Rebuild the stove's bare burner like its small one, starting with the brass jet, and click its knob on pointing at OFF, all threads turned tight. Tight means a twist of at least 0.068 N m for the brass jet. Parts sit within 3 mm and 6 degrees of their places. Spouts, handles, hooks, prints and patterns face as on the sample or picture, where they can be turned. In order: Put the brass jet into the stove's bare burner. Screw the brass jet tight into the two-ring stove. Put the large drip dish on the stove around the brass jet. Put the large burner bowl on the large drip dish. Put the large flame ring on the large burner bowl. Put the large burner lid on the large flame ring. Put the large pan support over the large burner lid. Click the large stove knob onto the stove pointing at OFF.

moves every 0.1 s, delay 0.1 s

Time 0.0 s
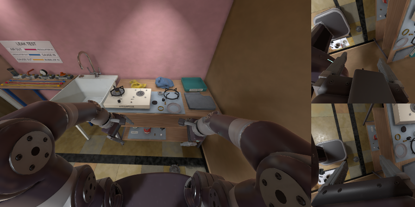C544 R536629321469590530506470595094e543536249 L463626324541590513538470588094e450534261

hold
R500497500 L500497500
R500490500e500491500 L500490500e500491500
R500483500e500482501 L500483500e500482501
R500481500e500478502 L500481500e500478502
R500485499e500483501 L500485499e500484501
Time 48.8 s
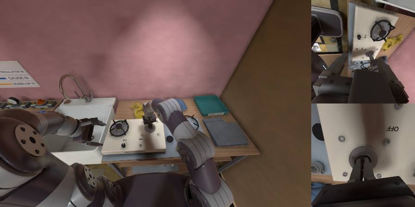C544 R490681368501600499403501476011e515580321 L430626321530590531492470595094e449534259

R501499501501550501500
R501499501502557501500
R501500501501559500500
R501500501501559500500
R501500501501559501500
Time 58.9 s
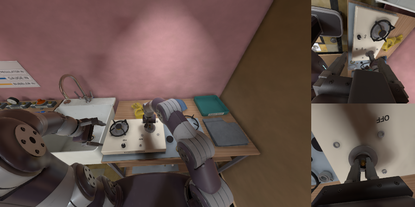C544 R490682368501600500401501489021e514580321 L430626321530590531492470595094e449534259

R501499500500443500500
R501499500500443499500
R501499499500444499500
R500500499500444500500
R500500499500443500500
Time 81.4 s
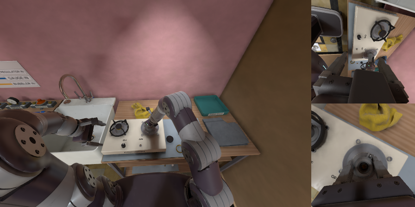C544 R488678370472591531574500567057e520568317 L430626321530590531492470595094e449534259

hold
hold
hold
R501501499500500499512
hold
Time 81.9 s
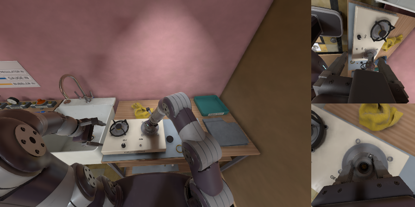C544 R488679370472591531574500567057e520569317 L430626321530590531492470595094e449534259

hold
hold
hold
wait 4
R502499499
hold
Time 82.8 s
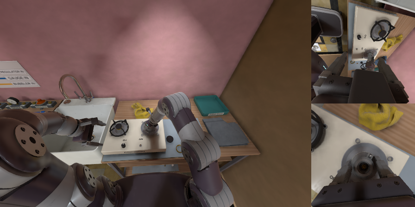C544 R488679370472591531574499567069e520569317 L430626321530590531492470595094e449534259

hold
hold
R502488498500500501500
R507477495
R519477487502500502500
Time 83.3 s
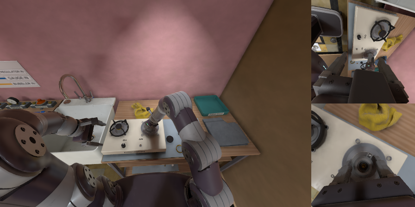C544 R488676370472591531574500567069e521567317 L430626321530590531492470595094e449534259

R531482480504500504503e526486473 Le499500500
R541490474506501505500e533495466 Le500500501
R547500470507501505500e535504461 Le499500500
R551508467507501506500
R552513466507501506500e533512469 Le500500500
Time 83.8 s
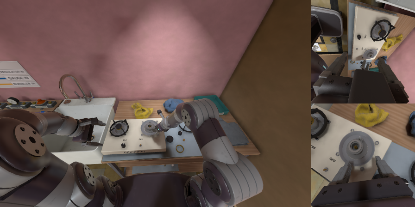C544 R507671358465585540575499566072e534562301 L430626321530590531492470595094e449534259

R552516466507502506500e530509484
R551518467506502505500e532509499
R549519470506501505503e537511512 Le499499501
R547521471506501505500e544519513
R542523473506501505500e547525508
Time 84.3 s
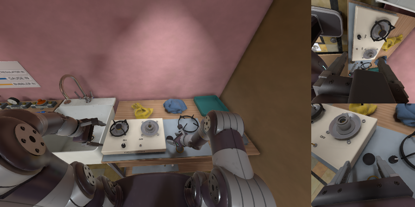C544 R533679341457574551576500565075e553568295 L430626322530590531492470595094e449534260

R536525476505501504500e544530502 Le501501498
R526525482503501503500
R514522490
R505516496
hold
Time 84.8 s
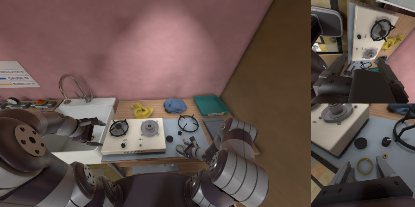C544 R546691332453568556577500564075e572582297 L429626321530590531492470595094e448534259

R500501499
hold
hold
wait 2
R499500500
hold
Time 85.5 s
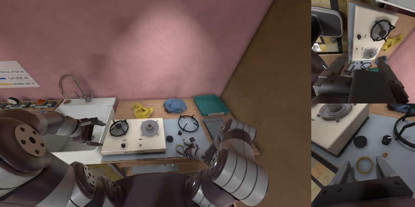C544 R547692332454568556577500563075e573584297 L430626321530590531492470595094e449534259

hold
hold
R498507503
R496515506501500500500
R496517505
R499515502
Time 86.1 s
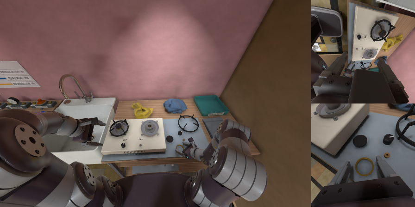C544 R545696334453568557577500564075e572587299 L430626321530590531492470595094e449534259

R500509499
hold
hold
hold
R500499500500500500481
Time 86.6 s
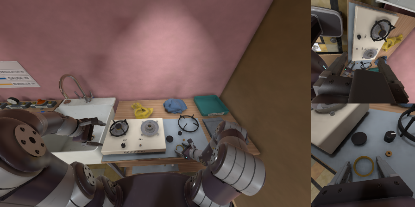C544 R545700334454568557577500564075e573592300 L430626321530590531492470595094e449534259

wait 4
R500500499500500500496
hold
hold
R499488500
R497474501
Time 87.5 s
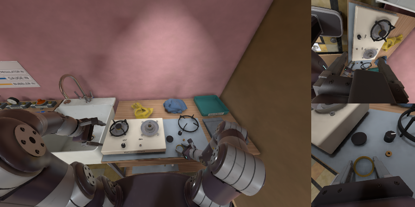C544 R545699334454568557577500564059e573591300 L430626321530590531492470595094e449534259

R489461506500499500500
R480453512500498500500
R468454519500496501500
R459460524500495501500
R452467529500494501500
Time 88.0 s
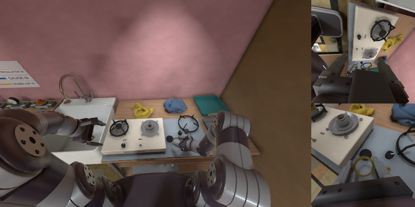C544 R535679340452569555575500566059e561572297 L430626322530590531492470595094e449534260

R448472531501494501500
R446477532501493501500
R445481533501493501500
R446485532500494501500
R448489531500494501500
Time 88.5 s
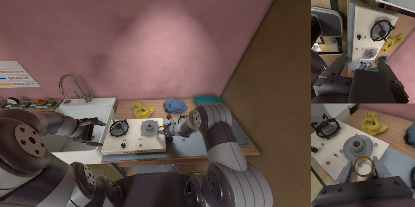C544 R508667357447569549567500574059e544564299 L430626321530590531492470595094e449534259

R452496528501494501500
R459503524501495501500
R474510515
R488513507501499501500
R497509502
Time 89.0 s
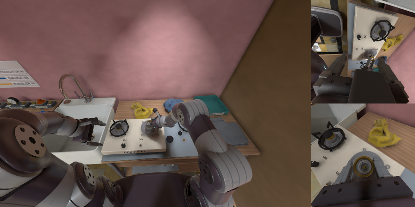C544 R488668369443569544561500579059e533569307 L430626321530590531492470595094e449534259

hold
hold
hold
hold
R500501499
R500503499
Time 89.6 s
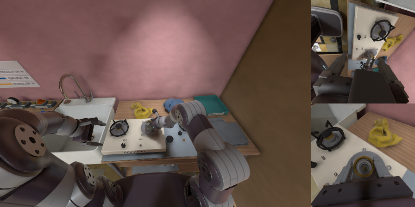C544 R488670370442568545561500579059e532572309 L430626321530590531492470595094e449534259

R501504499
R501504499
R501504499
R500505499
R501505499
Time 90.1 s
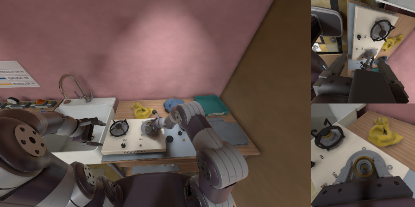C544 R488673370442568545561500579059e532573310 L430626321530590531492470595094e449534259

R501504499
R501502499
hold
hold
R500500499500500500512
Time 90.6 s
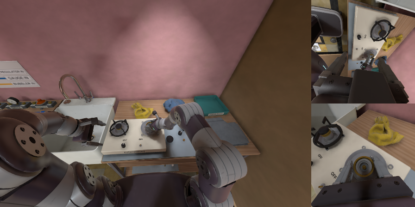C544 R488674370442568545561500579059e531575311 L430626321530590531492470595094e449534259

hold
hold
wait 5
R501498499
hold
R501499499
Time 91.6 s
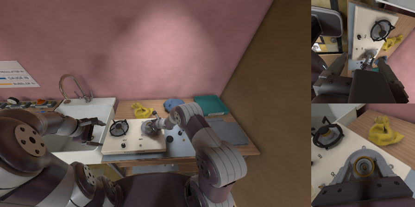C544 R488675369442568545561500579071e531575311 L430626321530590531492470595094e449534259

hold
hold
R507490496500499500500
R516483492500497500500
R533486486500493500500
R548494479500489500503
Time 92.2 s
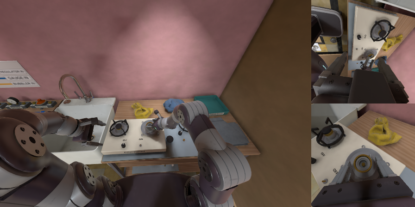C544 R492670367441568543559500581071e534572309 L430626321530590531492470595094e449534259

R557502475500487500500
R559509474500486501500
R555517475500487501500
R549525478500489501500
R536534483500492501500
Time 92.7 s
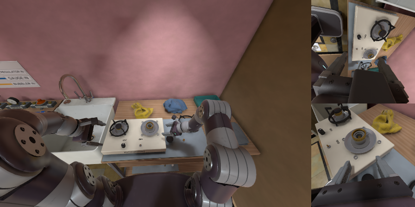C544 R521674355432567529539499592074e554571311 L430626321530590531492470595094e449534259

R524538488500494500500
R512533493
R504523497
R501511498
R500503498
